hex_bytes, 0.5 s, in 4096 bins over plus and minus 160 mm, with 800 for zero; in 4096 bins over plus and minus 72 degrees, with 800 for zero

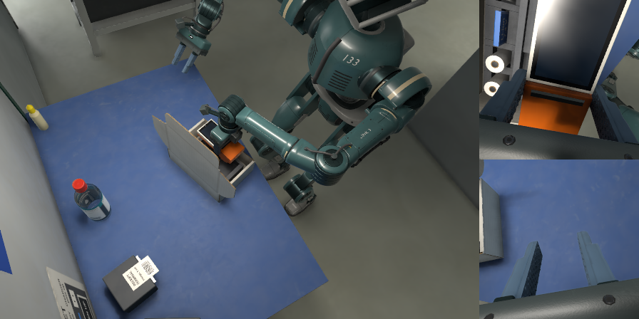R -116 953 845, -45 75 -49, -74 0 67, 40. L 45 1013 580, -3 100 4, 67 -1 74, 67. Base. Camera 1136, 8 89 46, 100 -9 0

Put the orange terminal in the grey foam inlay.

800800800800800800A287E571FA0F80680F7F77B3800800800
